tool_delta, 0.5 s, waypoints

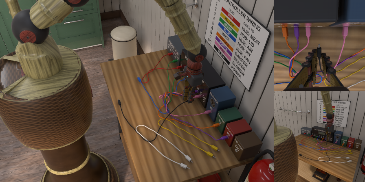R 228 1006 938, -1 100 0, 32 0 -95, 12. Base. Camera 1088, -2 71 70, 100 3 0

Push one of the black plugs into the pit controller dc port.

R537503522500501503488 B500500500
